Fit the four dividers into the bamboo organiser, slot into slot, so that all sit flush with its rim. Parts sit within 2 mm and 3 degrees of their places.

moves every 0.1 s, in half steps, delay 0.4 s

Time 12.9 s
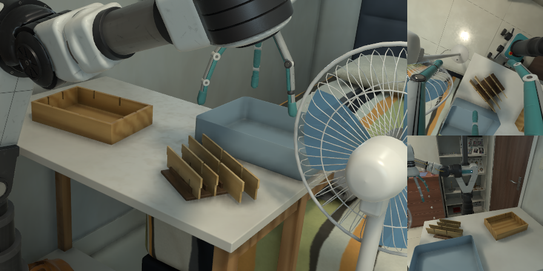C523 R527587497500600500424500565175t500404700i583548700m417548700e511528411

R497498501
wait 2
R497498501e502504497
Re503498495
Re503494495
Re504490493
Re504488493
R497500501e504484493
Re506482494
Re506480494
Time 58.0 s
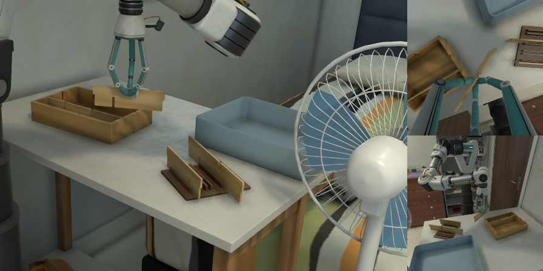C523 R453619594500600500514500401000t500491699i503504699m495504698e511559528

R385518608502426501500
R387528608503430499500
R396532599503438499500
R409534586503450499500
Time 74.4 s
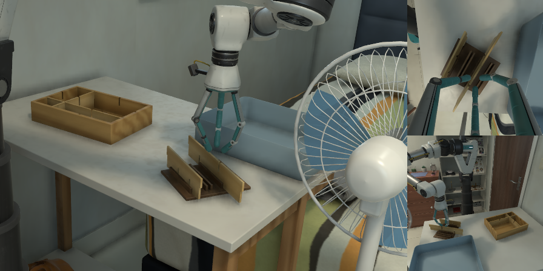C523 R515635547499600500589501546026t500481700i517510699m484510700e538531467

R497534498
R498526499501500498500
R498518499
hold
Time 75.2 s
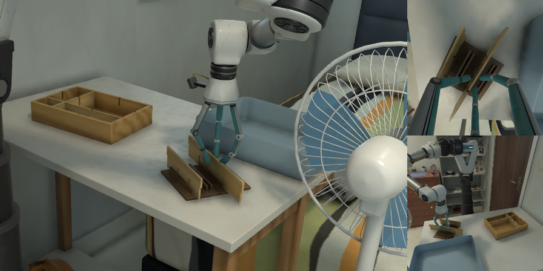C523 R515643547500600500589500546026t500481700i517510699m484510700e537534469

hold
Rt500506500i496498500m504497500
hold
Rt500506500i496498500m504497500
Rt500506500i496498500m505498500
Rt500506500i496498500m505498500
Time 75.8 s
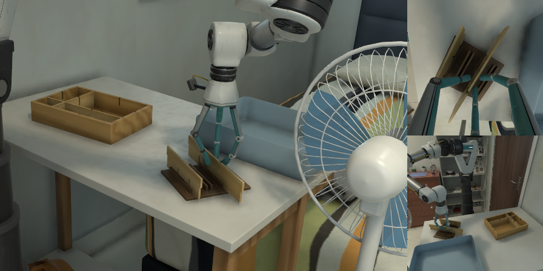C523 R515644547500600500589500546025t500481700i517510699m484510700e537534469

Rt500506500i496498500m505498500
Rt500501499i496497500m500499499
Ri496497500m499499500
Ri496496500
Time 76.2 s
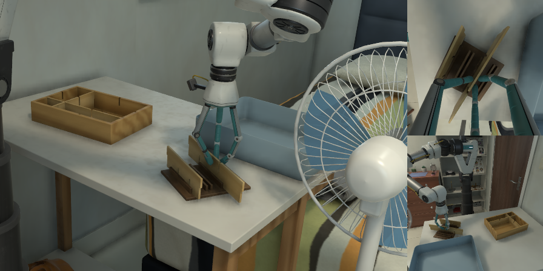C523 R515644547500600500589500546011t500490700i511507699m489506700e537534469

Ri499498500m500499500
Rt500509497i492494496m509494496
Rt500516494i483489491m518489492
Rt500521491i478486488m522486489
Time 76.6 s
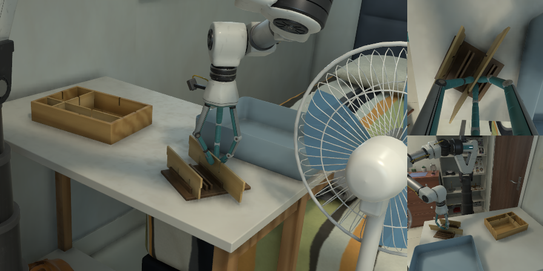C523 R515644547500600500589500546008t500490700i508506700m490506700e537534469

Rm518487491
R497488498t500520492i481485490
R497470498t500518493m517486491
R498440499i482484490
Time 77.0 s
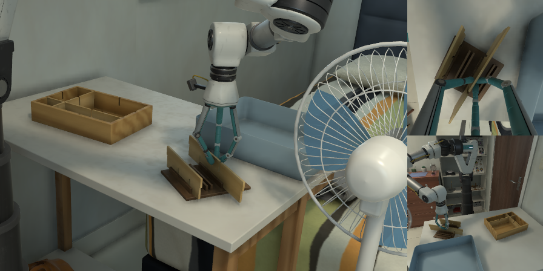C523 R515644547500600500589500546002t500492699i504504699m495505698e537534469

R498406499
R486384510500498500500
R468378527500494500500t500519493i482484490m516485491
R441398552498490499500
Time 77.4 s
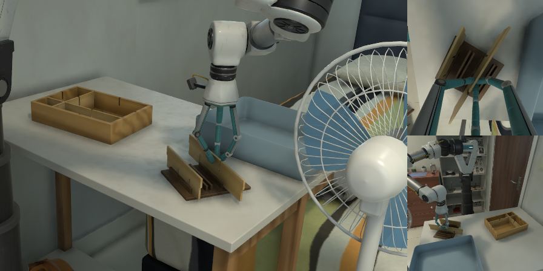C523 R515642547500600500589500546001t500492699i504505698m495505698e538533468

R415436580498486499500e502518590
R396468599497482501500i483483490
R388488610500478500500
R384494613500476500500
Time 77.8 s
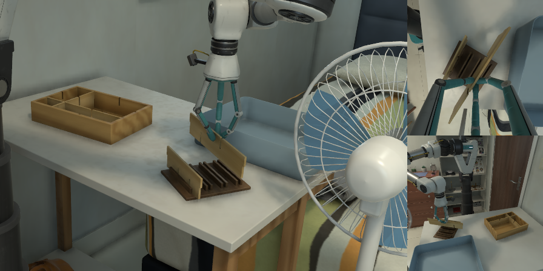C523 R513624549500600501588500547001t500492699i503504698m495504698e539529468

R382496612500476500500
R382496612500474500500t500520492i484483490m515485491
R382498612500474500500
R382498612503472499500
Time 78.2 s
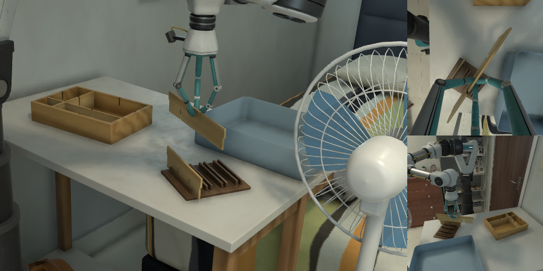C523 R497619565500600500583500556000t500492699i503504698m495504698e537535490

R382496612503472499500i485482490m515485492
R382498612503472499500
R381498613503474499500
R382504612501474498500
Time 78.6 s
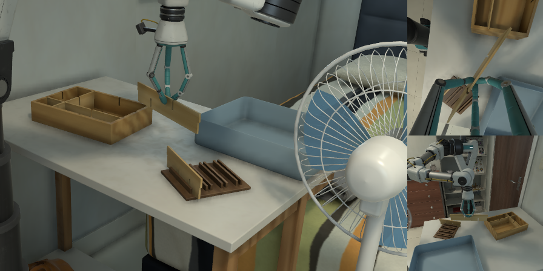C523 R479619583500600499574501567000t500491699i503504698m495503698e528541514

R382508612501476498500m514485492
R384516610502476501500
R385526608502478501500
R393532599502480501500i486482490m513485492
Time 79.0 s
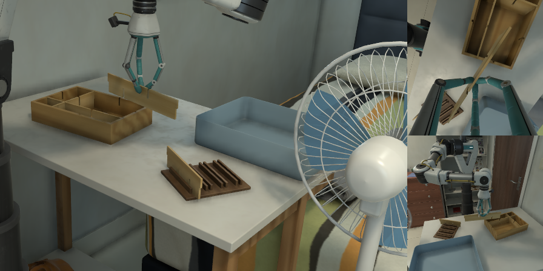C523 R460619602500600500563500578000t500491699i504503698m495503698e514544536

R405534588503484499500
R425530570503488499500
R446522548503492499500
R466514530503494499500t500521491i487481491m512485493
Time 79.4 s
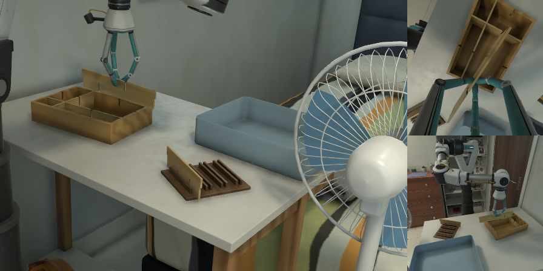C523 R441623620500600499552501585000t500491699i504503698m495503698e495545553

R483506515
hold
hold
hold
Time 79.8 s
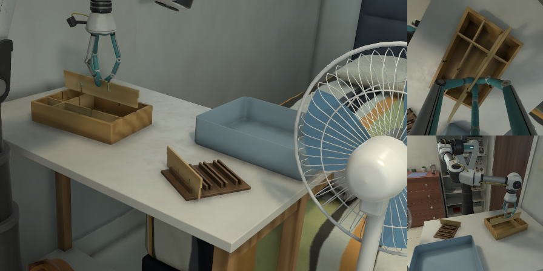C523 R430627631500600499546501589000t500491699i504503698m495503698e481545560

hold
Ri488481491m511485493
hold
hold
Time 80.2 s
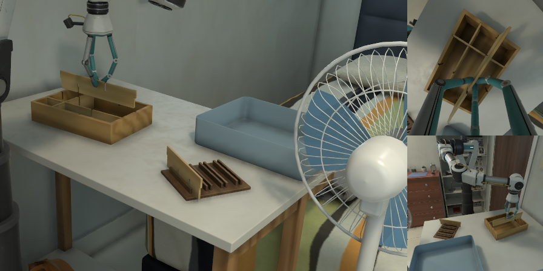C523 R429628633500600500545500589000t500490699i504502698m495502698e480545560

R498502499
R497506501498500499500t500522491m510485494
R497514501496500499500
R497518501
R498524499
R498524499
R498524499
R498522499i489482492m509485494
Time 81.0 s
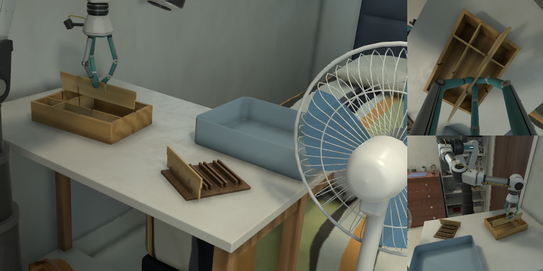C523 R429630633500600499545501589001t500490699i504502698m495502698e479546561

R498518499
R498512499
hold
R496500499
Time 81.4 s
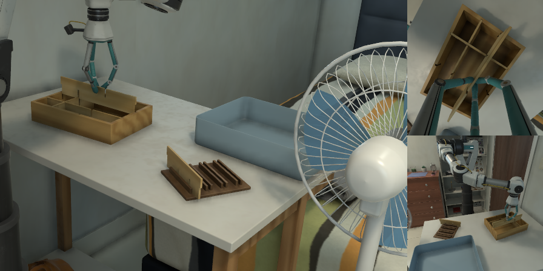C523 R429634633500600498545502589001t500490699i504502698m495502698e477547560

hold
hold
hold
R497500498499500497500
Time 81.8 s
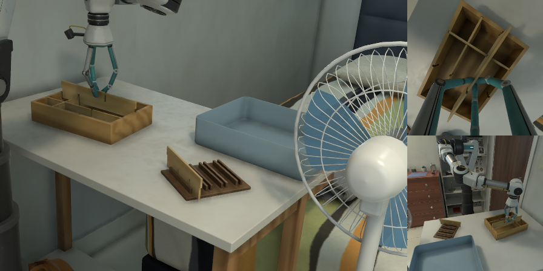C523 R429636633500600498545502589001t500490699i504502698m495502698e477548560

R496502499499498497500
R496508499
R497512501
R498516499
R497516498
hold
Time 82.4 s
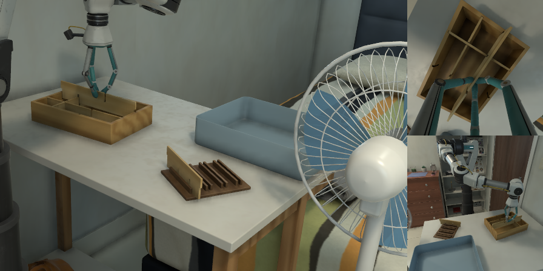C523 R429637633501600498545501589001t500490699i504502698m494502698e476548561

Rt500523490
R498500499
hold
hold
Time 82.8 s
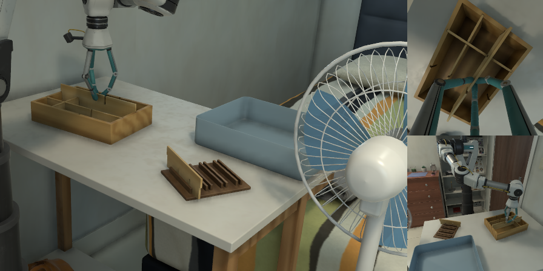C523 R428639633501600498544501590001t500490699i504502698m494502698e475549560

hold
R498502499
R498506499
R497512498
R497518498
R497520498
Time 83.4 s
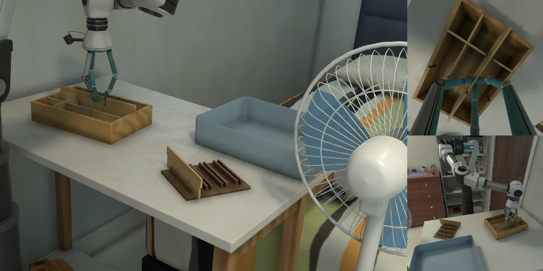C523 R429640633501600498544501590001t500490699i504502698m494502698e475549560

R498520499
R498514499
R498510499
hold
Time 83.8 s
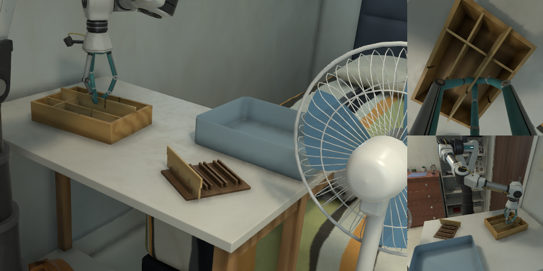C523 R428642633501600498544501590001t500490699i504502698m494502698e474551560

hold
hold
Rt500512496i495491497m505492497
R499498502t500500501i500500501m500500501
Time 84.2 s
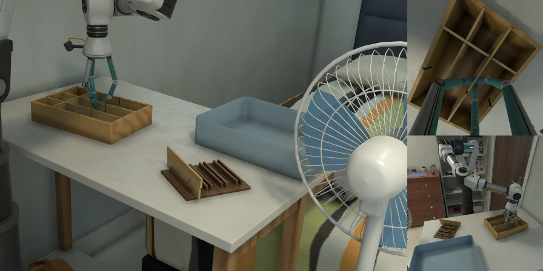C523 R429645633501600498544501590001t500490699i504502698m494502698e473551560

Rt500499500i501500500m499500500
Rt500499500i501501500m498501500
Rt500499499i502501499m498501499
Rt500498499i503501499m497501499
Rt500497499m497501500
Rt500498500
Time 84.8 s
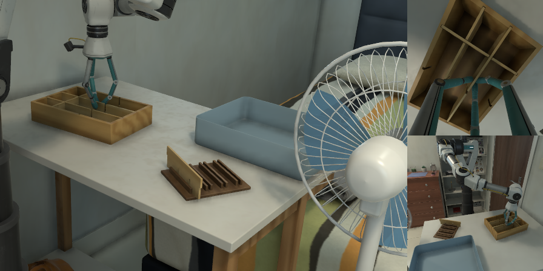C523 R429645633501600498544501590005t500488700i505504699m493503699e473551560

R497486498t500495500i508504501m494504501
R497464498t500497501m494504501
R506434487500504500500i507504502m495504501
R520406470500508500500i503502501
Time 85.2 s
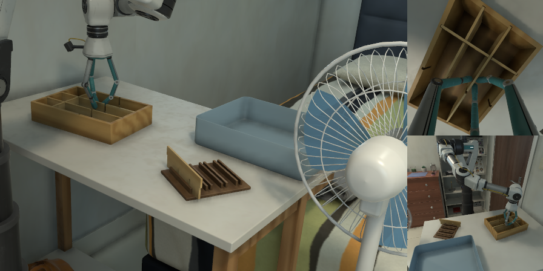C523 R429645633501600498544501590011t500485699i508505698m490505698e473551560

R539408442500512500500e592478467
R562432411500516500500t500499500
R577464388500518500500
R585486376500522500500
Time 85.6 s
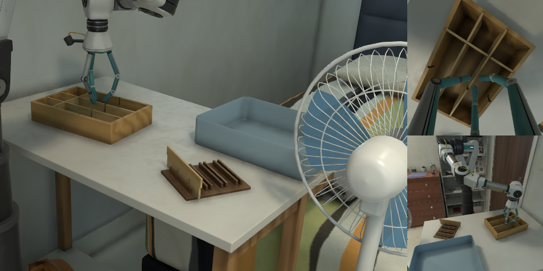C523 R430637632501600498546501589024t500482700i516509700m484509699e478548560

R585494372497524501500
R585496372497524501500
R585498372497524501500
R585498372500526500500
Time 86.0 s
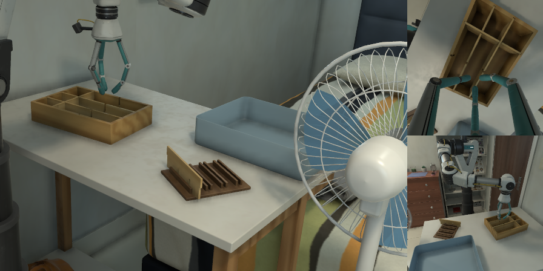C523 R441629616501600500554500584025t500481700i516509700m484509699e498547549

R585498372500526500500
R585498372498526499500
R587498373497526501500
R587498373497526501500
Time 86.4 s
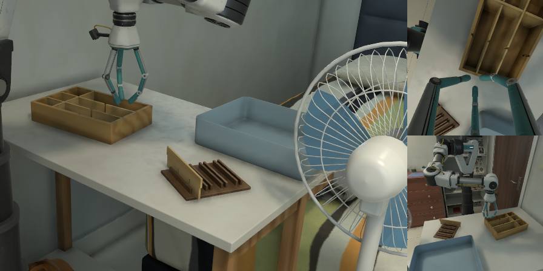C523 R456628596500600500565500576025t500481700i516509700m484509699e516547531

R587498373500526500500
R585498372500526500500
R585504372500524500500
R584512374500522500500
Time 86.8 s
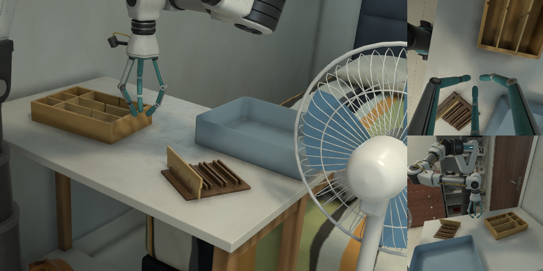C523 R470629575500600500576500565025t500481700i516509700m484509699e529545510

R582520377498520499500
R577524388498518499500
R563524405498514499500
R548520428500510500500
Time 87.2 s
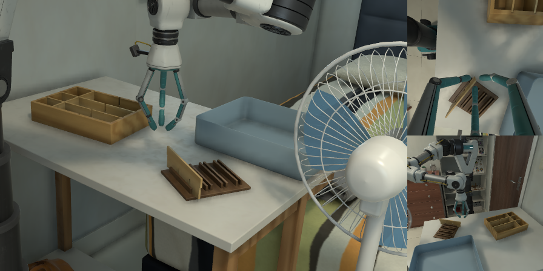C523 R485630555500600500584500554025t500481700i516509700m484509699e536538485

R529514452
hold
hold
hold
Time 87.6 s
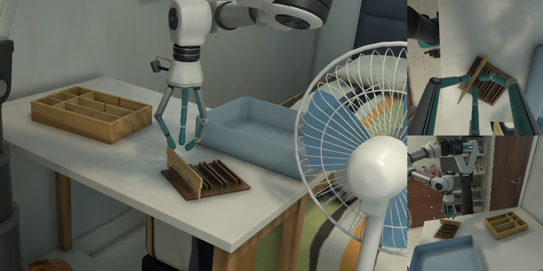C523 R496634539500600500588500547025t500481700i516509700m484509699e538531466

hold
R498504499
R498512499
R498522499
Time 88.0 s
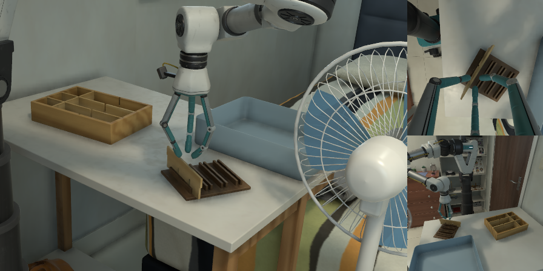C523 R498635536500600500589500546025t500481700i516509700m484509699e538529463

R497530501
R497534501
R496534499
R497528498
R497518498
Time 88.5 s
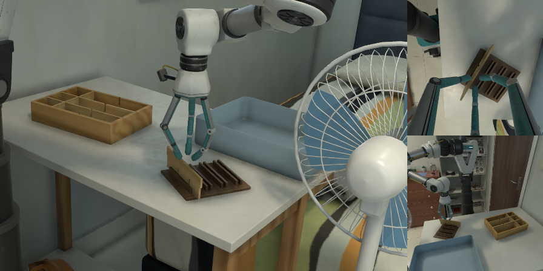C523 R499637536500600500589500546025t500481700i516509700m484509699e538531464

R498508499
hold
hold
hold
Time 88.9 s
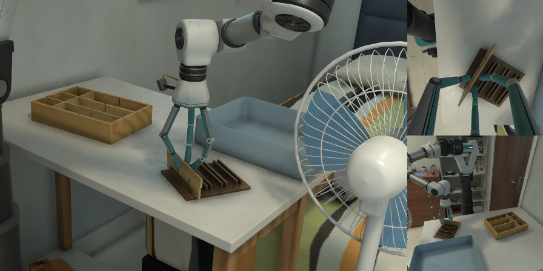C523 R498643536500600500589500546025t500481700i516509700m484509699e537533465

Rt500503500i497498500m502499500
Rt500505500i495497500m504498500
Rt500505500
Rt500505500i495497500m504498500
Rt500505500i495497500m504498500
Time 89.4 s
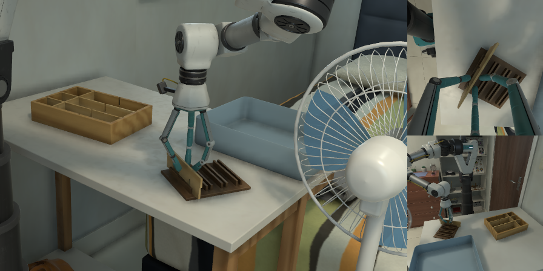C523 R498644536500600500589500546024t500481700i516509700m484509699e537533465

Rt500505500i495497500m504498500
Rt500505500i495497500m504498500
Rt500500499i495497499m504497500
Rt500502499i498498499m500499500
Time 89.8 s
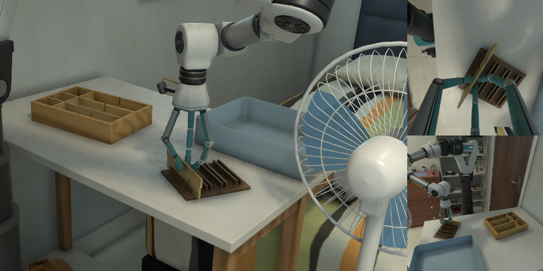C523 R498644536500600500589500546010t500488700i509505700m489506699e537533465

Rt500510496i491493495m508495496
Rt500518494i484489492m515491492
Rt500522491i478485488m522486488
R497496498t500520492i478485488
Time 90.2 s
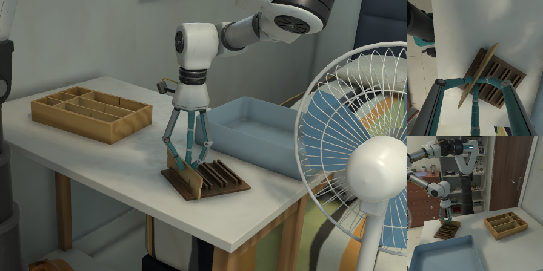C523 R498644536500600500589500546005t500489700i505504700m493505700e537533465

R497480498
R498460499
R497424501m520487490
R493394503
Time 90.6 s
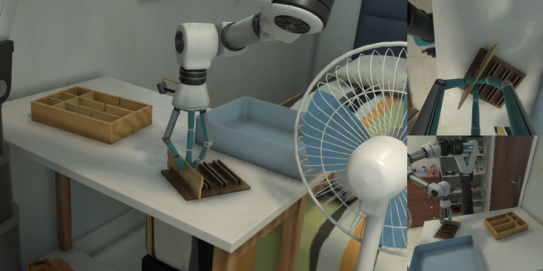C523 R498644536500600500589500546001t500492699i504504699m495505698e537533465

R479380520500506500500
R461384544500514500500
R437418576498522499500
R418454602498528499500e499546624
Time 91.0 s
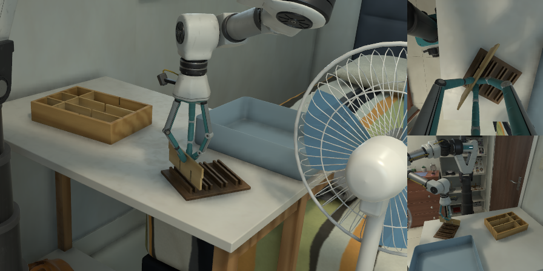C523 R498634536500600500589500546001t500492699i503505699m495505698e538529463

R407482618498534499500e488558651
R400492625500538500500
R397496626500542500500
R397496626501544498500
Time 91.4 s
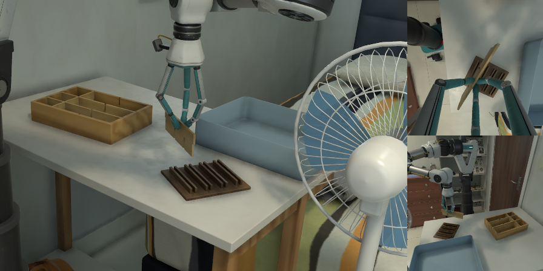C523 R491620546500600500593500537001t500492699i503505699m495505698e538531473

R397496626501546498500
R397496626503546499500
R397498626503546499500
R398500624503544499500
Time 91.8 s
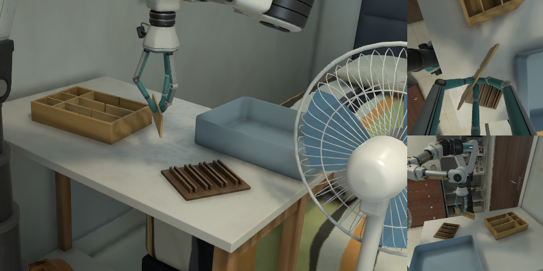C523 R475619566500600499599500515001t500492699i503505699m495505698e533541500

R398506624501544498500
R398514624501542498500
R398524624503540499500
R401530619503536499500
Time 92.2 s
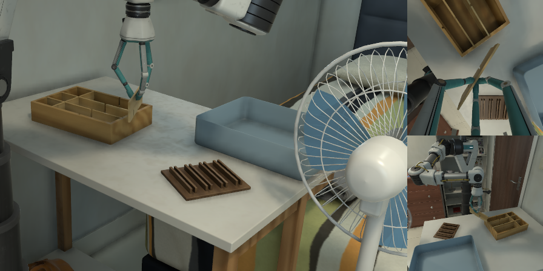C523 R459619587500600500599500489001t500492699i503505699m495505698e520548524

R413534605503530499500
R427532588503524499500
R447526565503518499500
R463518545
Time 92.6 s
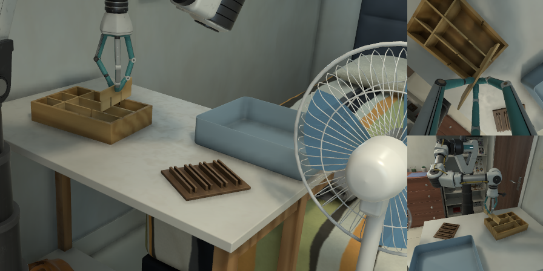C523 R443622607501600499594499467001t500492699i503505699m495505698e503551543

R478510526503506499500
hold
hold
R497498501502500501500
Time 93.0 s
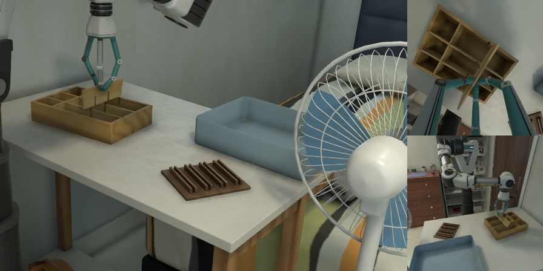C523 R433627620501600499590499456001t500492699i503505699m495505698e490552552

hold
hold
R497498498
hold
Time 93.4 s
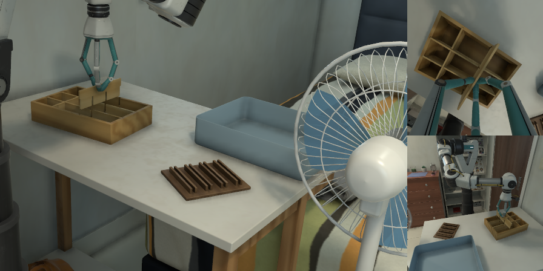C523 R432628622501600500589499455001t500492699i503505699m495505698e488553553

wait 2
R497502498501500498500
R497506498503502499500
R495512497504502498500
R495516497506502499500
R497522498504502498500
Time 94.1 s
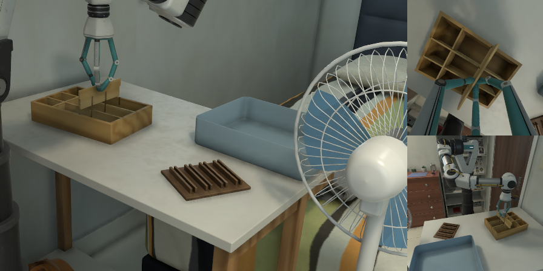C523 R432628621500600500589500455001t500492699i503505699m495505698e488553552

R498524496
R498524499
R498522499
R498518499
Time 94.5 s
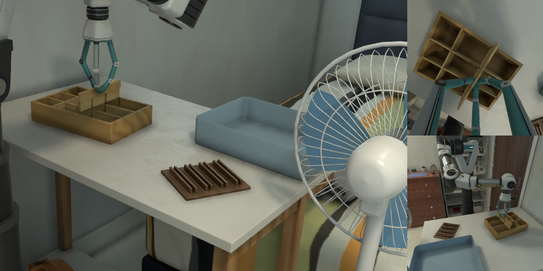C523 R431630621501600502589500454001t500492699i503505699m495505698e488554552

R497512498
R497506498
hold
hold
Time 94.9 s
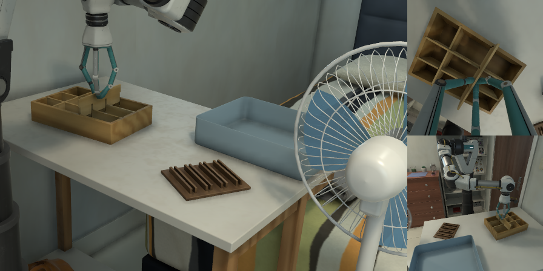C523 R431635621502600503589500453001t500492699i503505699m495505698e488556551

hold
hold
R498500499
R498502499
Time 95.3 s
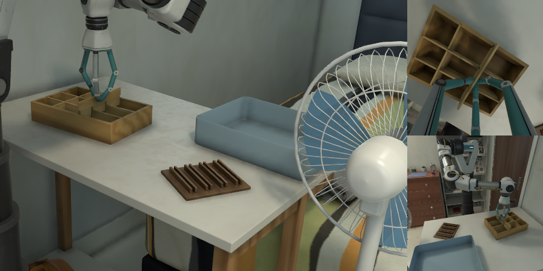C523 R431636621502600503589500454001t500492699i503505699m495505698e488556551

R498508499
R498514499
R497516501
R497514501
hold
R497504498
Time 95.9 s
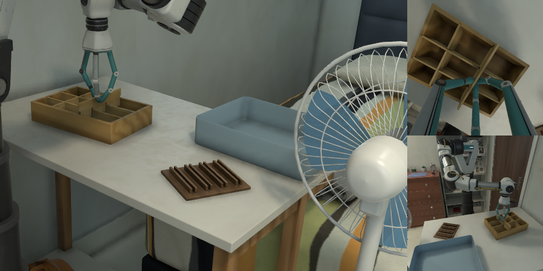C523 R431637621502600503589500454001t500492699i503505699m495505698e487556551

hold
hold
hold
R498502499
